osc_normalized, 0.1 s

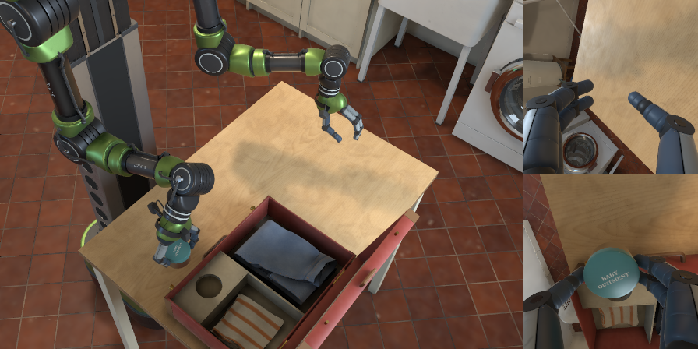R 424 -242 132, 0 0 -100, 0 100 0, 56, tips 0 -37 145, 12 37 146, -12 36 146. L 521 371 117, 65 0 -76, -74 -25 -63, 45, tips 0 32 146, 12 -30 147, -12 -30 147. Base. Camera 974 -680 1323, -36 50 -79, 78 63 5

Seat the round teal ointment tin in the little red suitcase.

[0.073, 0.007, 0.005, 0.000, 0.000, 0.000, 0.34, 0.000, 0.000, 0.000, 0.000, 0.000, 0.000, 0.000, 0.000, 0.000, 0.000, 0.000, 0.000, 0.000, 0.000, 0.000, 0.28, 0.000, 0.000, 0.000, 0.000, 0.000, 0.000, 0.000, 0.000, 0.000, 0.000, 0.000, 0.000]
